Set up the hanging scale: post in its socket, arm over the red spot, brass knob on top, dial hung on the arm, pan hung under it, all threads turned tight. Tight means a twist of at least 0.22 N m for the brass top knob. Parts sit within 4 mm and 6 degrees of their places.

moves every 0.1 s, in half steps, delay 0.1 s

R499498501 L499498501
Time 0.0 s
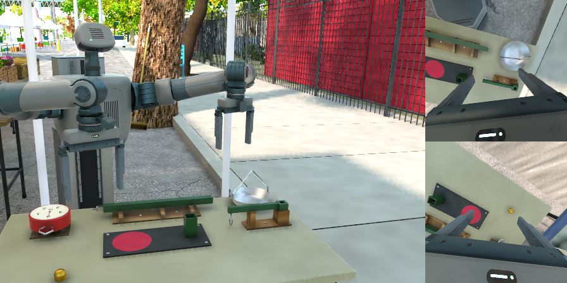C515 R425601491500600500419500441128e343543513 L523594592500600500580500560128e534539676

B502503498
B506512491
B512524483
B518535475
B523543469
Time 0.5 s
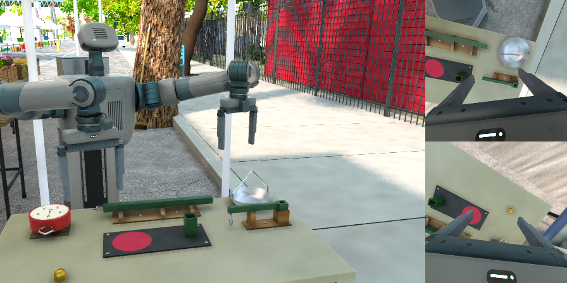C515 R427600490500600500417500445128e347543516 L529593587501600500583499556128e545539670

B527549465
B529553462
B529555460
B529553461
B527549464
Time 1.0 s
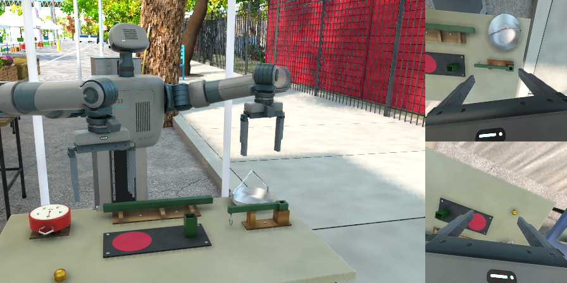C515 R434601487500600500409500458128e358543524 L550594568500600500590500543128e576539648

B523543469
B518535475
B513524482
B506513490
hold
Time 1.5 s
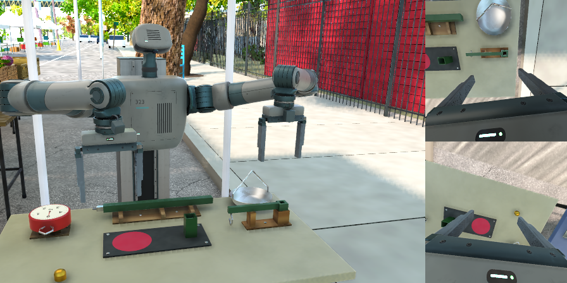C515 R437601485500600500406500465128e364543529 L560594556500600500594500535128e592538633

hold
hold
hold
hold
hold
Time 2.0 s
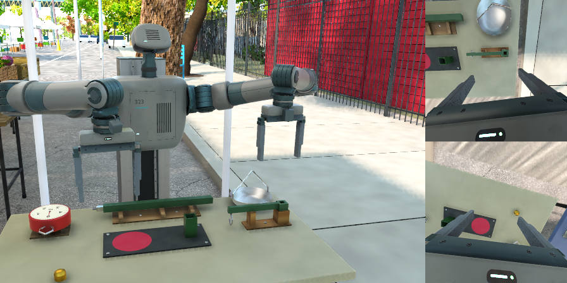C515 R437601485500600500406500465128e364543529 L559594556500600500594500535128e592539634

hold
hold
hold
hold
E499498
E490482
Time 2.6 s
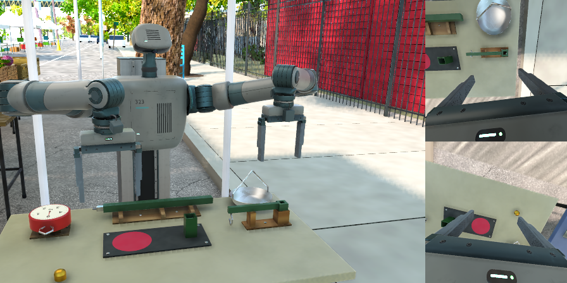C515 R437601485500600500406500465128e364543529 L559594556500600500594500535128e592539634

E475458
E463437
E462436
E474455
hold
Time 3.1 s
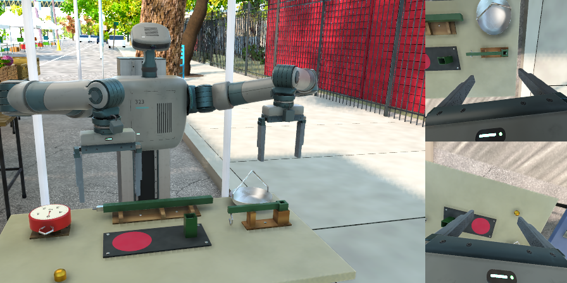C515 R437601485500600500406500465128e364543529 L559594556500600500594500535128e592539634

hold
hold
hold
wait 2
R487512502500500500494 L481506507499494498497
R475530501500500500482 L460516513499486498500
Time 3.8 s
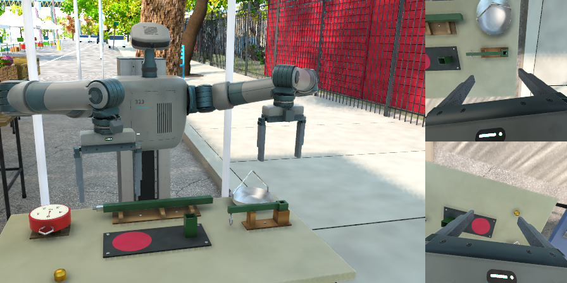C515 R437601485500600500406500465127e364543529 L559594556500600500593500536126e592539634

R456556499 L428530522498474493492
R440574498500498500487 L404540527496464493485
R429590499 L386548532495458490500
R421598499500498500487 L378552536495454490493e475494451
R419602498 L375554539495454490500e465490437
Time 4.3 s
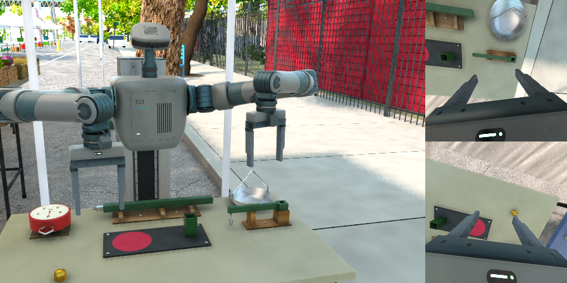C515 R427614485500600500406500465085e353552530 L543601560506600498584496554103e590539628

R419604498500498500486 L373556541495452490492
R419606498 L375556539495452490500
R421604499500498500489 L375556539495452490493
R423600500498498499500 L375556539495452490500
R429592499498498499495 L375556541495452490492e410502389
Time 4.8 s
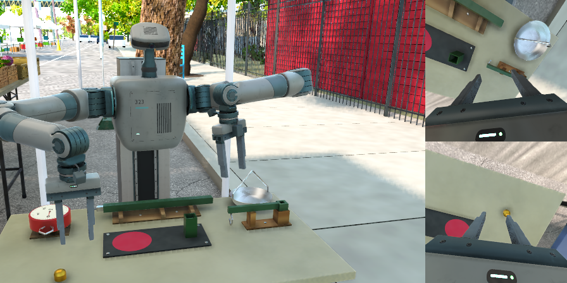C515 R411635484500600500407500463059e341562534 L518613568515599497561493579088e578537611

R439574500 L375554541493452489500e396502387
R456554501 L375554541493452489493e386504388
R475532501 L376556542492452491500e374516391
L376556542494452492492e366522397
L376556542495452490500
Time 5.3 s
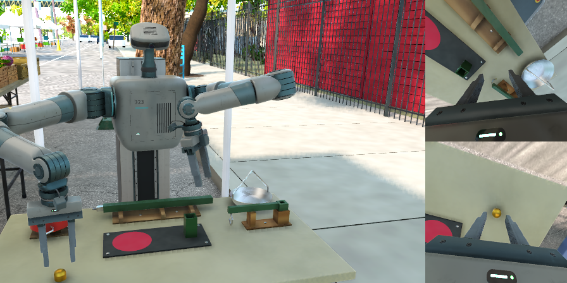C515 R401649483500600500407500463054e335567537 L492624575524597499531493595065e554538588

R499498502500500500500 L376554542495452490493
L374554543493452489500
L376554544493452489493
L378554542493454489500
L386550538494456492497
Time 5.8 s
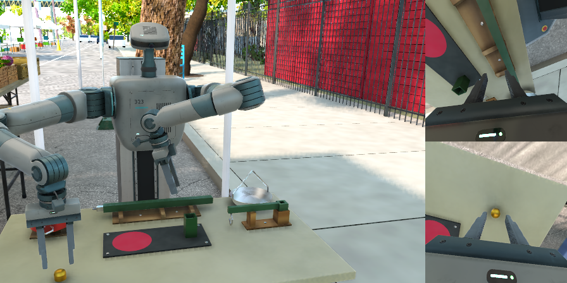C515 R400649483500600500407500463054e335567537 L467636583531595504497496600051e522545572

L406542534495464494500
L429530527495472496500
L457518516497484497500
L481508509498492499500
hold
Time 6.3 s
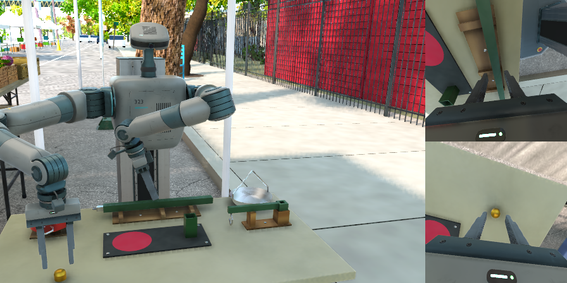C515 R400649483500600500407500463054e335567537 L451643588534594508476500597048e506551568

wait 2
L499498502
hold
R501496504
R501494504 L501496504
hold
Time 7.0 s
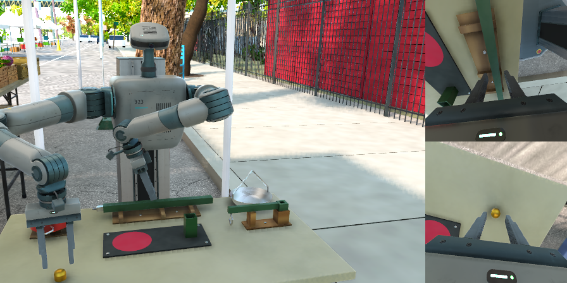C515 R400649484500600500407500463054e335567537 L450643589534594508476500597048e506551568

hold
hold
hold
R501510502 L506510502
R503524503500500500497 L510524503500500500497
R503538503 L515538505e509520499
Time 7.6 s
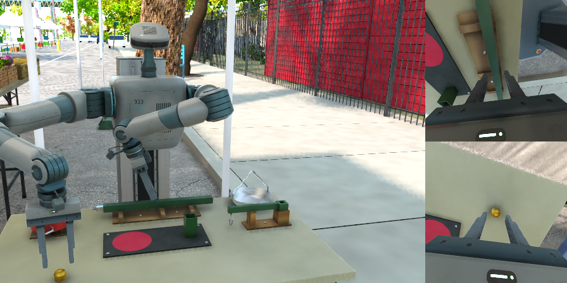C515 R400650484500600500407500463051e335568537 L451645589534594508476500597045e506552568

R504546501 L520544504
R502544501e512516495 L520542504
R502538501 L515536505
R501524502 L511522505
hold
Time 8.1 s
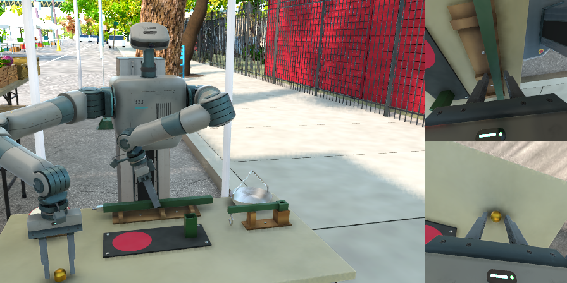C515 R401658483500600500407500463051e337571536 L454652589534594509476500597045e507556568

hold
R501498502500500500460 L502500501500500500460
R501498502500500500460 L502500501500500500460
R501498502500500500460 L501500502500500500460
hold
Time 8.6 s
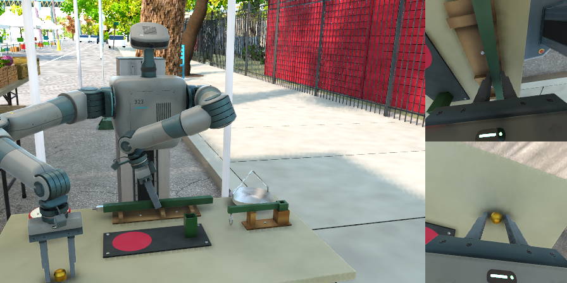C515 R401659484500600500407500463051e337571536 L454653589534594509476500597025e508557568

hold
R501496502500500500469
R499494502 L501496502
R500478500 L501480502
R501456502 L502458501
R503426505 L502426499499500504500
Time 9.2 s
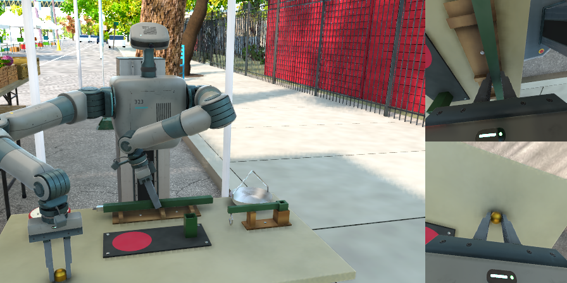C515 R401658483500600501407500463031e336570536 L454652589534594509476500597025e508555568

R501402511498498499500 L504400495498500508500
R501384517 L511390485495500517500
R501376525500496500500 L519394472492500527500
R501370532 L526408462489500536500
R502368534501494502500 L530422455489500543500
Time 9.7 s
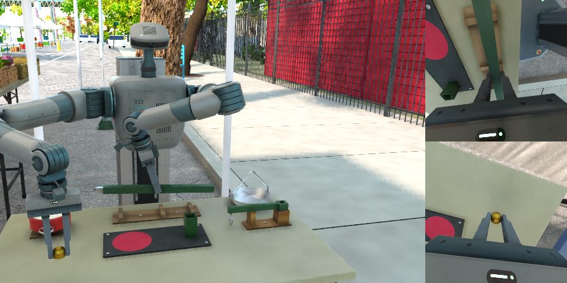C515 R401638486501600499408501461031e333561538 L456633586523597505476500597025e524543572

R502366536501494502500e491442508 L533430454489500545500
R501366538500494500500e491442510 L532434451489498545500
R499366539500494500500e493442510 L532434451489498545500
R499368539500494500500e497444510 L532434451488500547500
R499366537502494501500e501442509 L534432452488500547500
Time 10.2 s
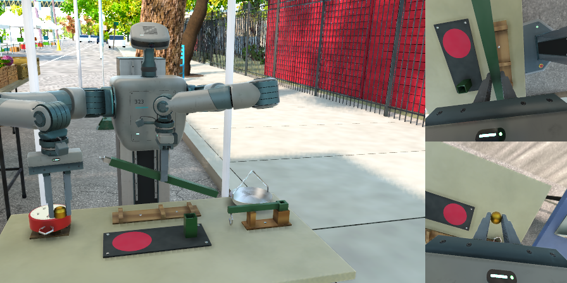C515 R401611493500600499409500458031e330550540 L462620576491600498476500597025e555544586

R501366538502494501500 L534432452488500547500
R501366538502494501500 L534430452488498547500
R501368538500494500500 L534430452488498547500e593544587
R501372538500494500500e512434510 L534428452486498546500e582544588
R500380535499494502500e512428514 L535428452487498544500e574548581
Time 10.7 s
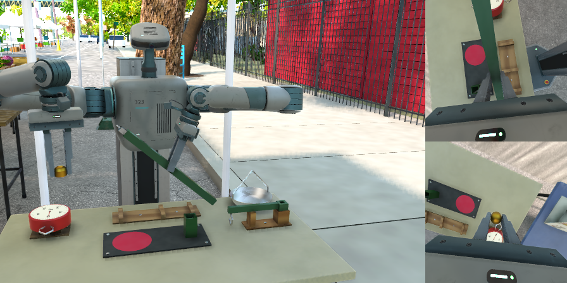C515 R401585500501600500411501454031e330538543 L468607566459591490476500597025e577553604

R500400529e513438512 L535428452488500547500e562552577
R499424523500496500500e511448512 L535428452488500547500
R502454515e508466509 L536426450488500547500
L536426450488498547500
R501490504 L537424453488498547500
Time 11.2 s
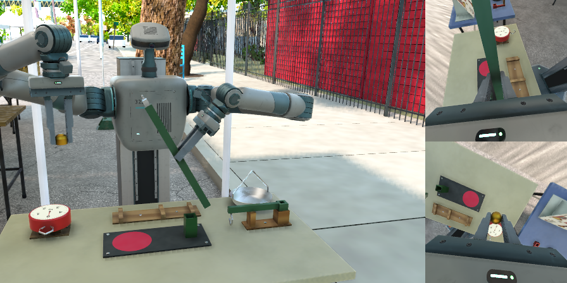C515 R401568505500600500413500451031e331528546 L476591555430569483476500597025e588563618

L537424453488498547500
L537426455488498547500
L537436455489500545500
L532468464491500537500
L525502472491500529500
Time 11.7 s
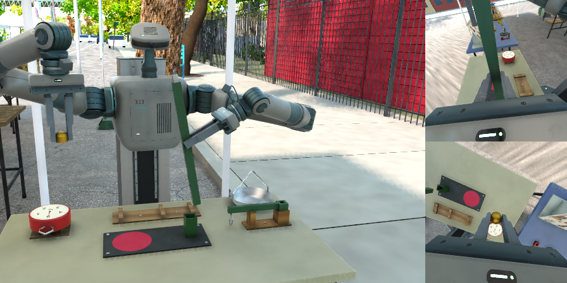C515 R401568505500600500413500451031e331528546 L483578545412542478476500597025e590576625

L515530484494498519500
L507540492
L502530499
hold
hold
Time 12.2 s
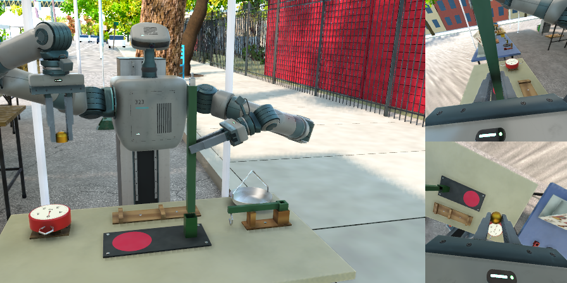C515 R401568505500600500413500451031e331528546 L485584543409534477475500597025e590585628

hold
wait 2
L499506504502502501500
L498514506
L498522506
L499526504
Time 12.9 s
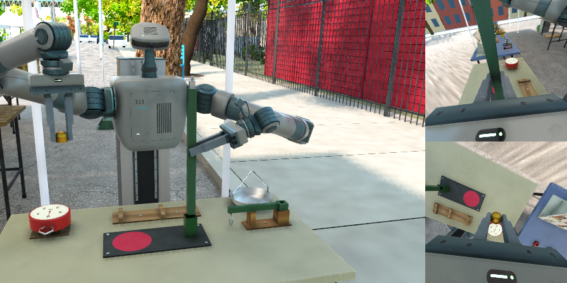C515 R401568505500600500413500451031e331528546 L485586543409535478476499597025e590586628

L499534504
L499540504
L499548502
L501556502
L501556502e494528506
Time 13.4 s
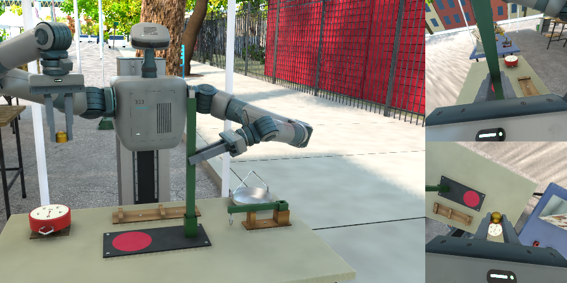C515 R401568505500600500413500451031e331528546 L484595543409535478476500597025e589591629

L501554504e494526506
L499542504e496518505
L499532504
L499518502
hold
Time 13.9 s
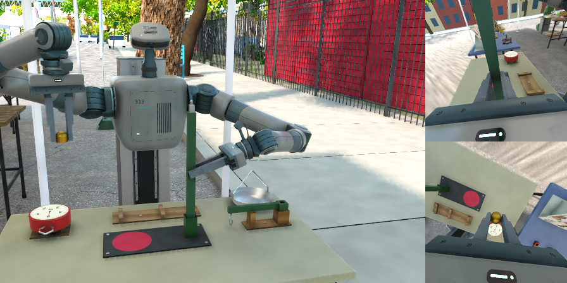C515 R401568505500600500413500451031e331528546 L484605543409535478476500597025e589595631

hold
hold
L499496502
hold
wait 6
L501496502500500500521
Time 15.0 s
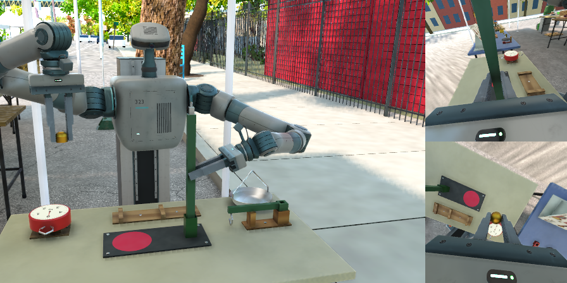C515 R401568505500600500413500451031e331528546 L484605543409535478476499597025e589595631

L499498502
hold
hold
hold
L513494506
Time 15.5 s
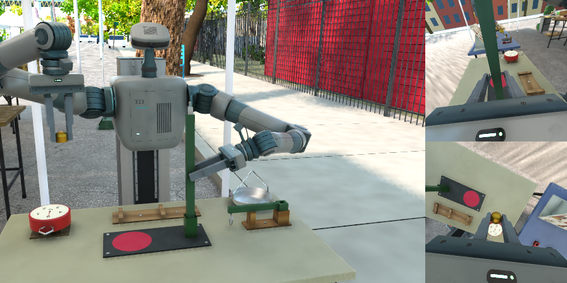C515 R401568505500600500413500451031e331528546 L484605543409535478476499597046e589595631

L530488511
L557484517501500496500
L584482526503500490500
L598492530504500480500
L599510532507502469497
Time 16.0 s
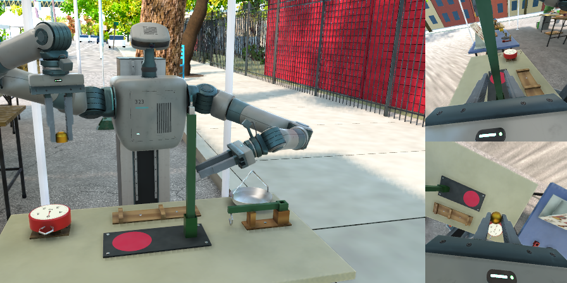C515 R401568505500600500413500451031e331528546 L496603546411539478476499597046e593591637

L592530534510502461500
L584544534511502455500
L578550532513500452500
L576552532511500449500
L576550532511500449500e510450503
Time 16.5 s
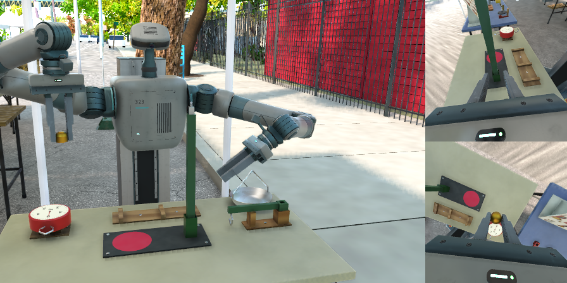C515 R401568505500600500413500451031e331528546 L515612553428568483477499597043e597581642

L578552532511500449500
L580550533513500452500
L578550532513500452497
L578548532513500452500
L578546532511500449500
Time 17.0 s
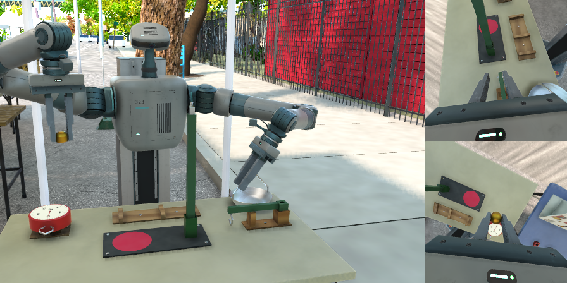C515 R401568505500600500413500451031e331528546 L531623559455589490476499597040e598574643

L580546533511500449500
L580546533511500449500
L580544533511500451500
L576542532512502453500
L567534527510500459500
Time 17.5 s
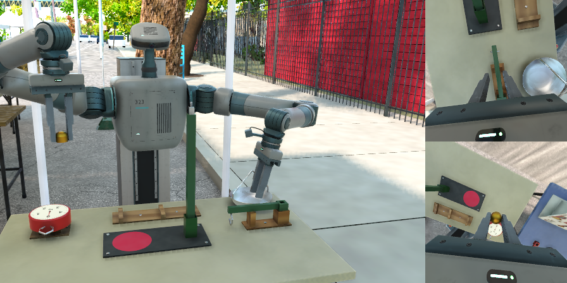C515 R401568505500600500413500451031e331528546 L545632565484599496476500597040e598571642

L552524520508500467500
L535514515505500476500
hold
hold
L501500502
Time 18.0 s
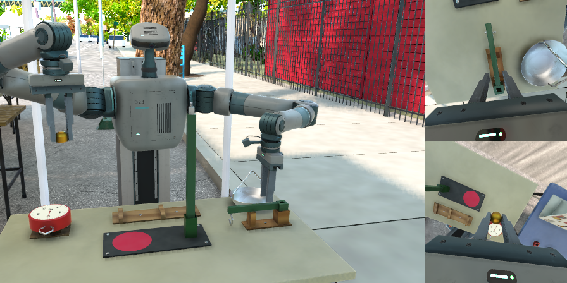C515 R401568505500600500413500451031e331528546 L553635568500600500476500597040e597570640

hold
hold
L499510502500500500497e499502498
L499524502500500500495e499506498
L499538502e500510500
L499544502e499516498
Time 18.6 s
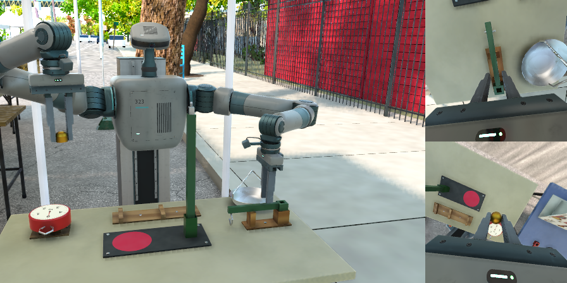C515 R401568505500600500413500451031e331528546 L553637568500600500476500597035e597571640

L499540502e498522499
L499534502e498520499
L499522502e498514499
Le499506498
hold
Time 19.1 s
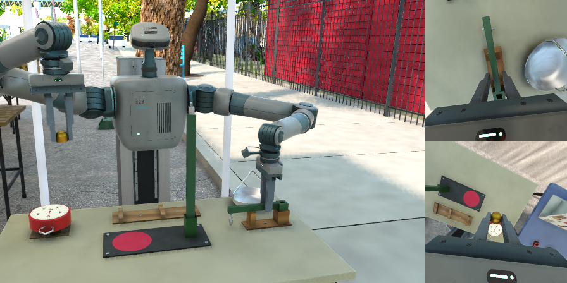C515 R401568505500600500413500451031e331528546 L553645568500600500476500597035e597574640

L499498502500500500465
hold
L499498502
hold
L499494502
L498480506
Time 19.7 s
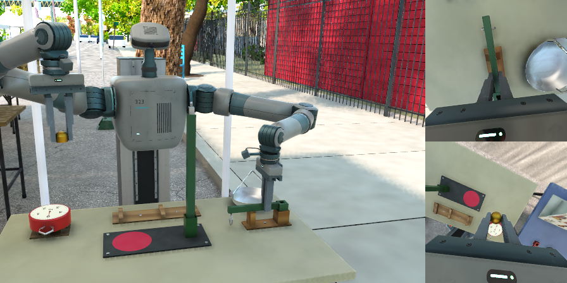C515 R401568505500600500413500451031e331528546 L553645568500600500476500597015e597574640

L497458510
L492428514
L482404518
L465390512
L446386505
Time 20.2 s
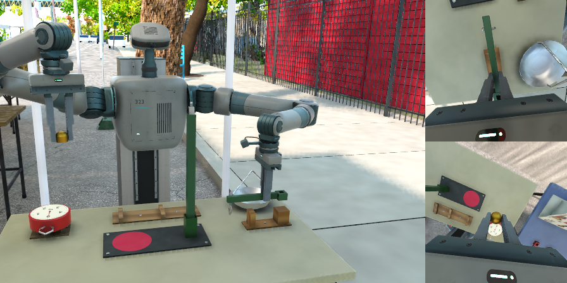C515 R401568505500600500413500451031e331528546 L550631570500600500476500597015e598568640

L430386496
L419388490e476442436
L414388486499500502500
L412388488
L410388487
